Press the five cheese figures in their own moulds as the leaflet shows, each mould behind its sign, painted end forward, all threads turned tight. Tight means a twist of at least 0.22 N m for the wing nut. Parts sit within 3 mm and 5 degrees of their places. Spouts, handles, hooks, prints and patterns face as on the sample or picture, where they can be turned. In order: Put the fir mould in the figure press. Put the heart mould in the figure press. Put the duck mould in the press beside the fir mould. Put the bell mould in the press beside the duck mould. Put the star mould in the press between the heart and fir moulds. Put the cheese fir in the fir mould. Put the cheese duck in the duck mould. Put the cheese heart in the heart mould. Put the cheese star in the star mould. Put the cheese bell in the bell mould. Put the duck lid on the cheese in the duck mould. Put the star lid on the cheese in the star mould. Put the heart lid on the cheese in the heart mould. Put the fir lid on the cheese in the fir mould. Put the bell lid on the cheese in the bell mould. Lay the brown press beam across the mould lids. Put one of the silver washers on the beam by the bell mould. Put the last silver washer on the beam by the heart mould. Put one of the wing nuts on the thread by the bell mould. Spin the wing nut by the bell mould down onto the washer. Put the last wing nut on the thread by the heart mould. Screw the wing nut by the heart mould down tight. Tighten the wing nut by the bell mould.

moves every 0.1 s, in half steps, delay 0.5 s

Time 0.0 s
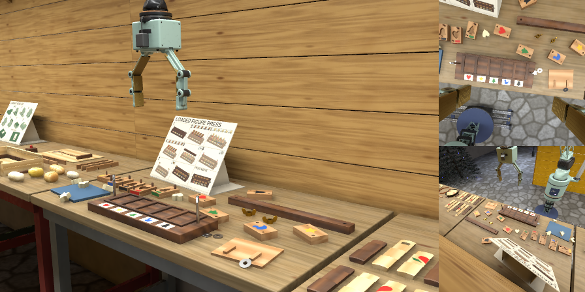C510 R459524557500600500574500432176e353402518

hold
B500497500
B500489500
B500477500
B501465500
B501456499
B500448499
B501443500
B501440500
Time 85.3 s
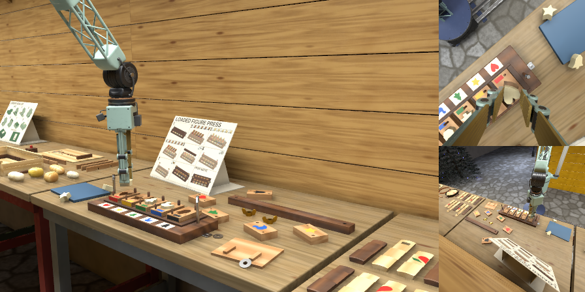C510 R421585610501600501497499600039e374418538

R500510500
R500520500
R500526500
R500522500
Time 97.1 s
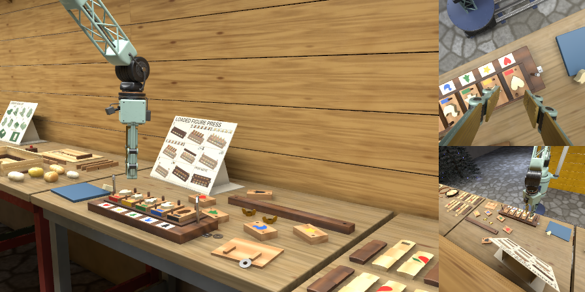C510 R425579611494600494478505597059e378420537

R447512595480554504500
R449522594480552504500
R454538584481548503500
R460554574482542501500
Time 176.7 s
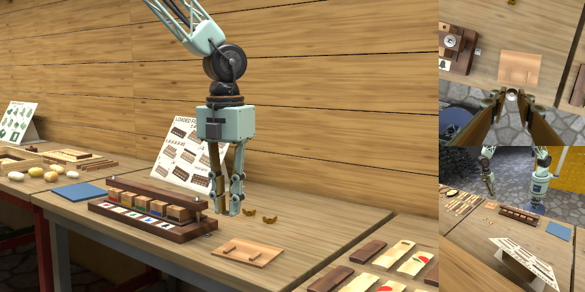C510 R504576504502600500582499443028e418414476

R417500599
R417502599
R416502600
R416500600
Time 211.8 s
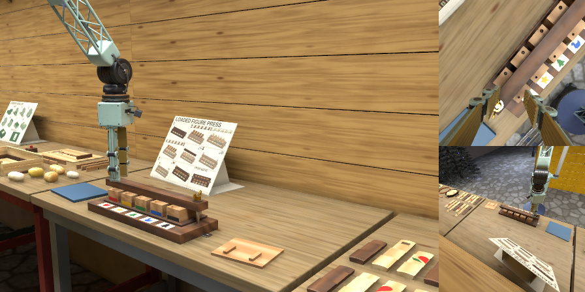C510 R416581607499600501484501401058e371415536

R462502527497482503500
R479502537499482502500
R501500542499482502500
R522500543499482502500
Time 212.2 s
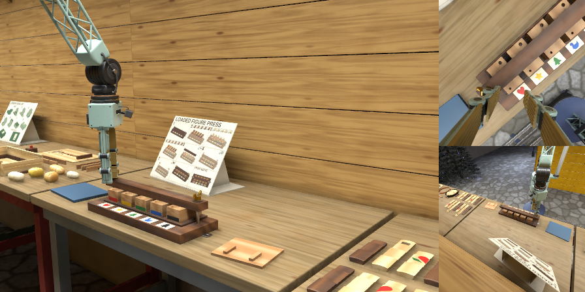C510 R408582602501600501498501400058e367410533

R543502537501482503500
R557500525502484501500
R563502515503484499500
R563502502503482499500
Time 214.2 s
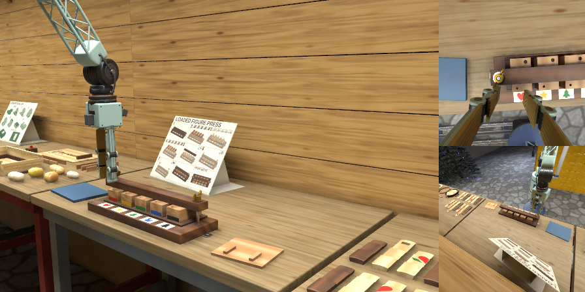C510 R407582606501600500560500420057e366412535

R526502511503488499500
R478502495
R453502488
R455502489
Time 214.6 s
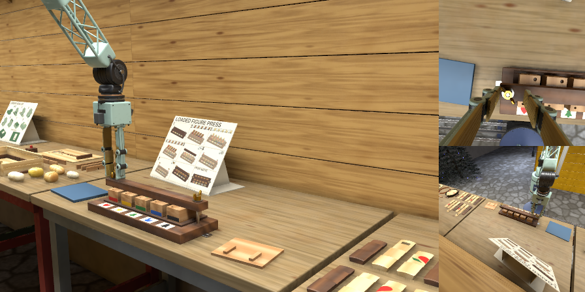C510 R412582617500600499571500430058e368418541

R473500492
hold
R498500499
hold
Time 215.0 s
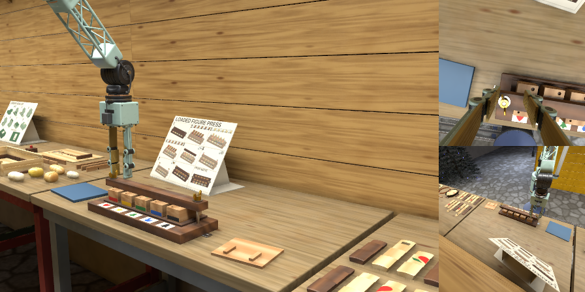C510 R414583619499600499576500435058e371421543

R500500500500500500460
R500500500500500500460
R500500500500500500460
hold
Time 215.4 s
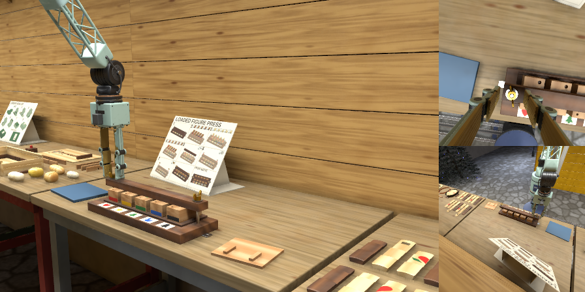C510 R409583618500600500576500435058e367418542

R500500500500500500465
hold
hold
hold
R500500500500500500492
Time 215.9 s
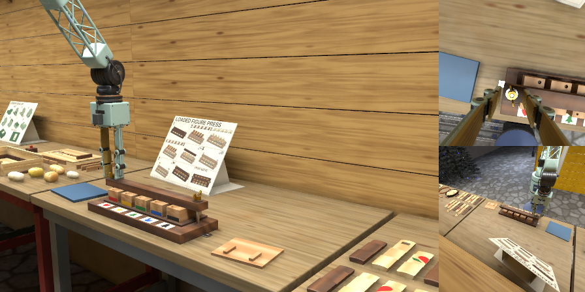C510 R409583618500600500576500435046e367418542

R500500500500510500500
R500500500500526500500
R500500500500546500500
R500500500500566500500
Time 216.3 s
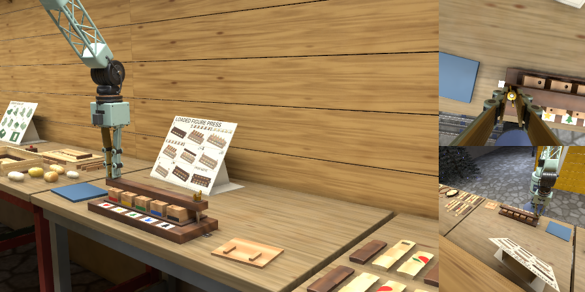C510 R409583618500600500576500435019e367418542

R500500500500576500500
R500500500500578500500
R500500500500580500500
R500500500500580500500
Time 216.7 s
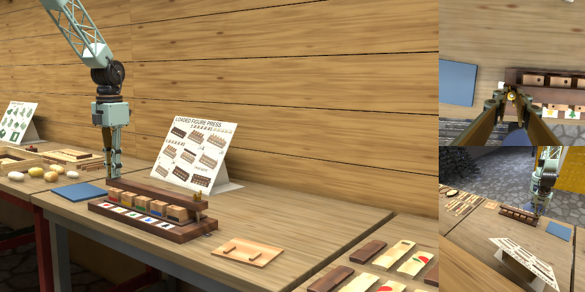C510 R409583618500600500566500425019e367418542

R500500500502578501500
R500500500502572501500
R500500500500564500500
R500500500500558500500
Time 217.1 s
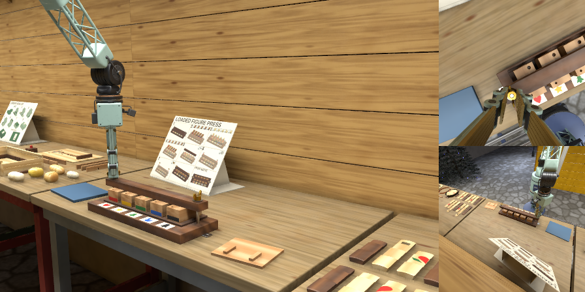C510 R409583618500600500514500401018e367418542

R500500500500554500500
R500500500500552500500
R500500500500554500500
R500500500500554500500
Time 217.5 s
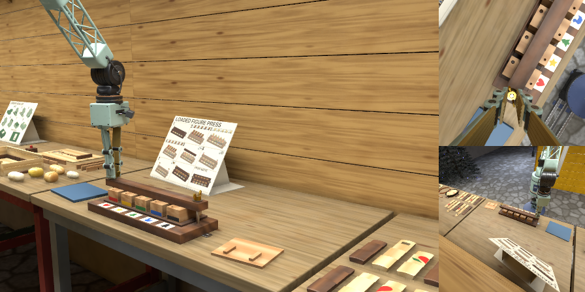C510 R409583618500600500459500409018e367418542

R500500500500554500500
R500500500500550500500
R500500500502542501500
R500500500502526501500
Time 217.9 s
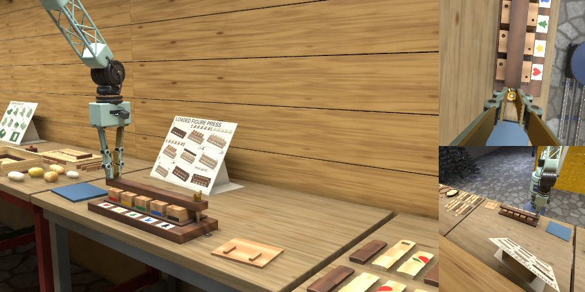C510 R409583618500600500427500432019e367418542

R500500500500514500500
hold
hold
R500500500500510500538
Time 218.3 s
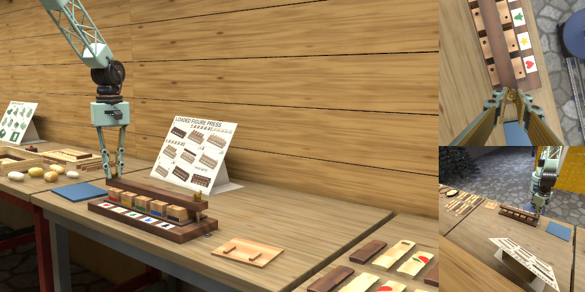C510 R409583618500600500408500460019e367418542

hold
hold
hold
hold
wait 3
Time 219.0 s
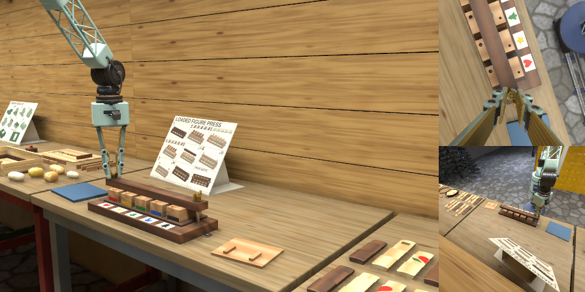C510 R409583618500600500406500465020e367418542

hold
hold
R500498500
R500486500
R500472500
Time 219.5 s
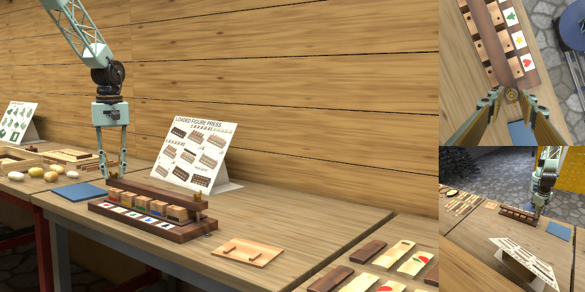C510 R409583618500600500405500468046e367418542

R503466497500496500500
R510468491500492500500
R528476475500478500500
R547484458500462500500
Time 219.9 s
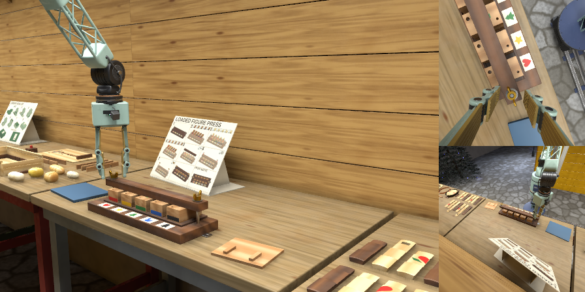C510 R409583618500600500405500469058e367418542

R566490442499448502500
R577492431499440502500
R581496427500436500500
R581498427498434499500
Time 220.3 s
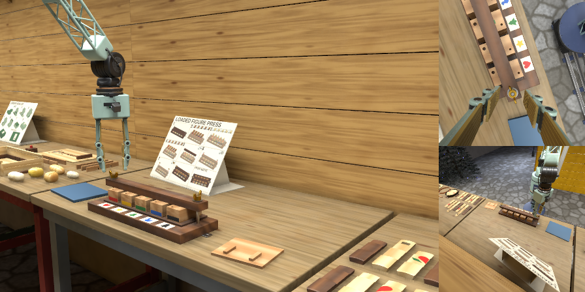C510 R411576616501600500407501464058e366414539

R580498428498434499500
R580498428499436497500
R581498427499436497500
R580498428497436497500
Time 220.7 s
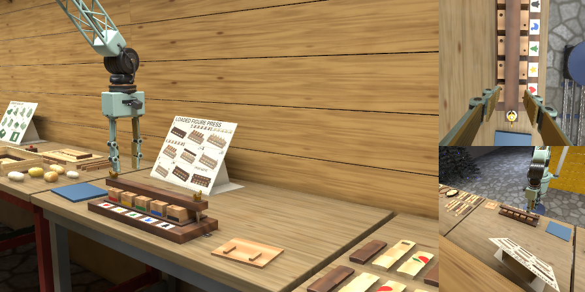C510 R425573603499600501429500430058e373412531

R582500429497434497500
R580498428497434497500
R581498427497436497500
R581500427499436497500
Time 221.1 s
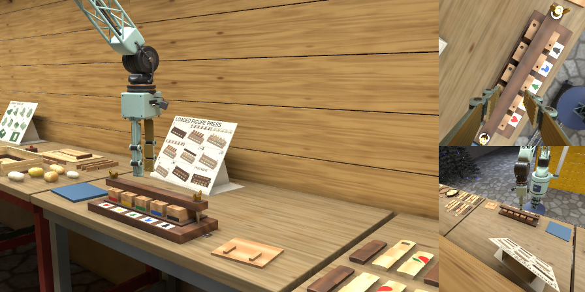C510 R443573587499600502471501404058e383411522

R580500428499436497500
R579500432497438497500
R568502441497446497500
R555504450499456497500
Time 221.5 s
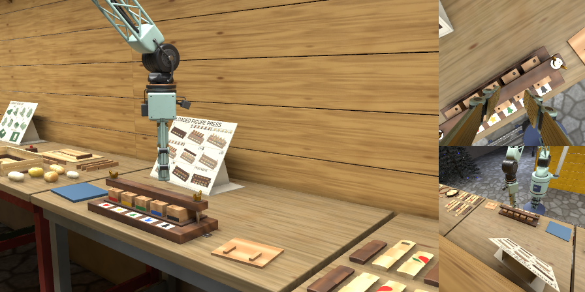C510 R461572572499600501520501402058e392411513

R537508466499468497500
R522516479497480497500
R510532491
R503542497
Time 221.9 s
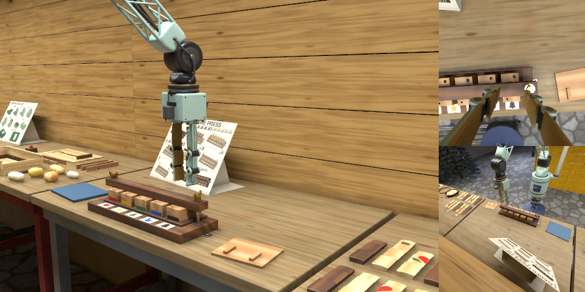C510 R478572556499600501563501422058e402413504

R500538500
R499528502
R499514502
R500504500500500500500
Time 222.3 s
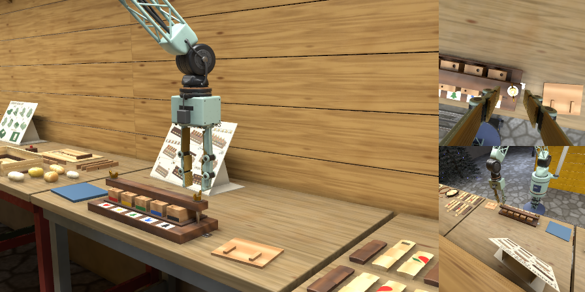C510 R485575550499600501578501438058e408416500

R498498499
hold
hold
hold
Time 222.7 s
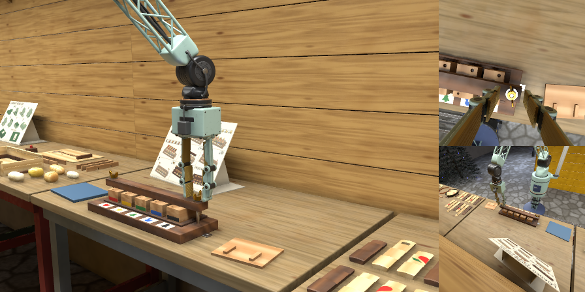C510 R485583549500600500578500437058e410419502

R500500500500500500460
R500500500500500500460
R500500500500500500460
hold
R500500500500500500465
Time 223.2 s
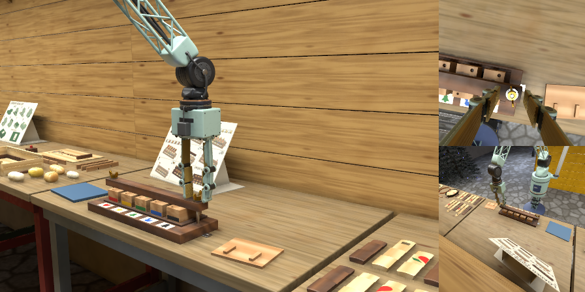C510 R485583549500600500578500437058e411419503

hold
hold
hold
R500500500500506500491
R500500500500520500500
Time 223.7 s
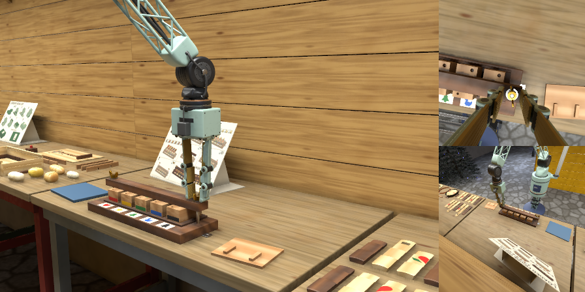C510 R485583549500600500578500437032e411419503

R500500500500540500500
R500500500500562500500
R500500500500576500500
R500500500500580500500
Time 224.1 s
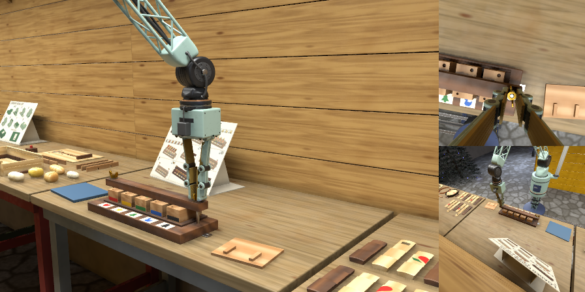C510 R485583549500600500578500437019e411419503

R500500500502582501500
R500500500502582501500
R500500500500582500500
R500500500500580500500
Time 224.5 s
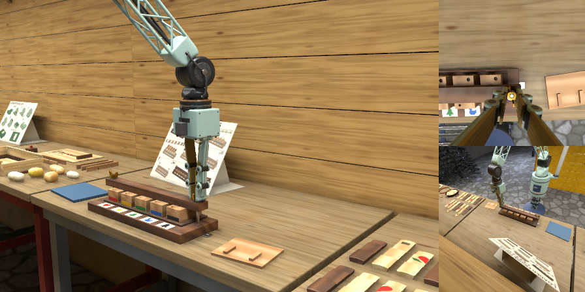C510 R485583549500600500557500418018e411419503

R500500500500570500500
R500500500500558500500
R500500500500552500500
R500500500500550500500
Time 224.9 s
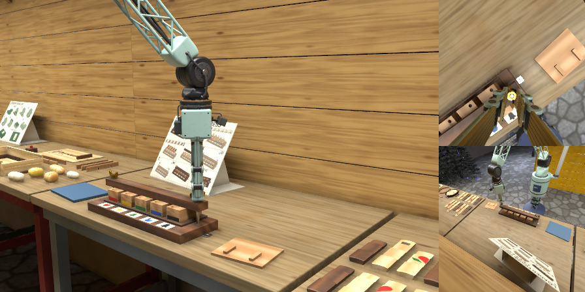C510 R485583549500600500499500400018e411419502

R500500500500550500500
R500500500500550500500
R500500500500550500500
R500500500500550500500
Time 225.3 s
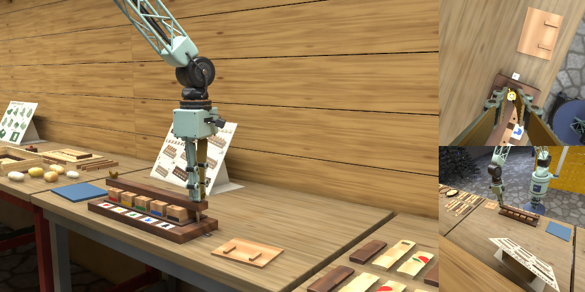C510 R485583549500600500449500414019e411419503

R500500500500546500500
R500500500500538500500
R500500500500528500500
hold
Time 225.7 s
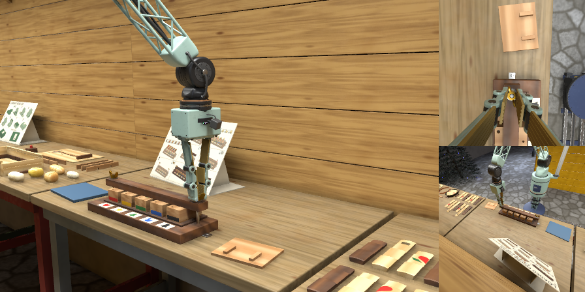C510 R485583549500600500422500438018e411420503

hold
hold
R500500500500504500540
R500500500500504500540
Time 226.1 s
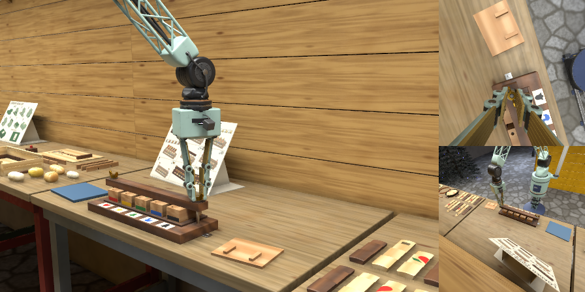C510 R485583549500600499406500465019e411420503

R500500500500504500540
R500500500500504500540
R500500500500502500537
hold
hold
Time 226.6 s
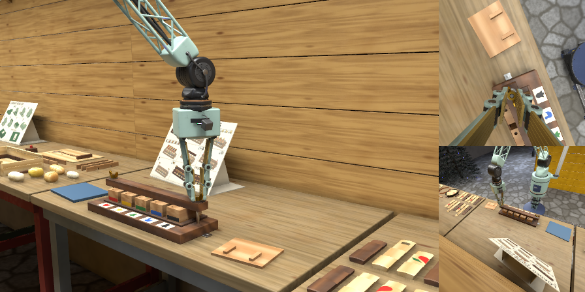C510 R485583549500600499405500470019e411420503

hold
R500492500
R500482500
R500460500
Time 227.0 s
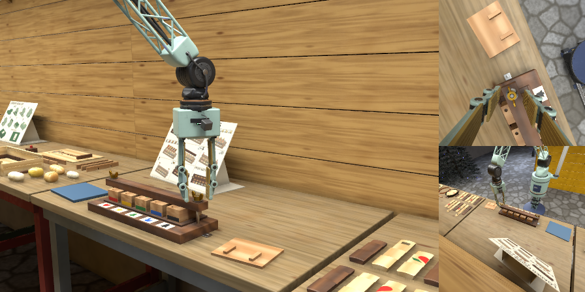C510 R485583549500600500404500471063e411420503

R500438500
R500416500
R500404500
R500408500
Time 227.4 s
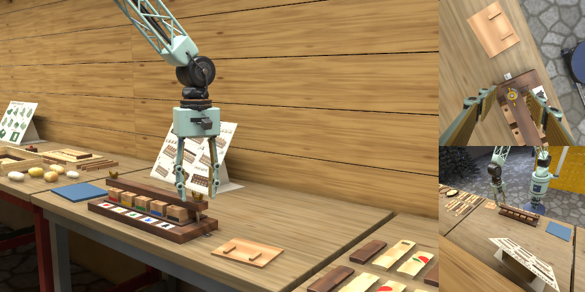C510 R485582549500600500404500471072e410419503

R500424500
R500446500
R500466500
R500484500
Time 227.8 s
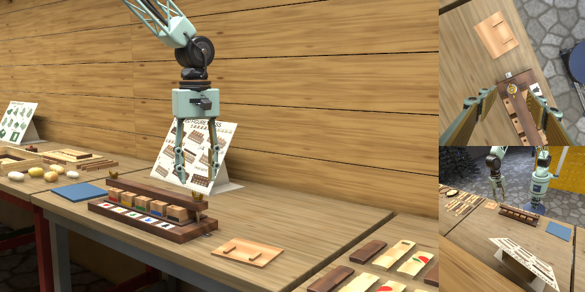C510 R485567549500600500404500471072e405413499

R500496500
R502500501500500500500
hold
hold
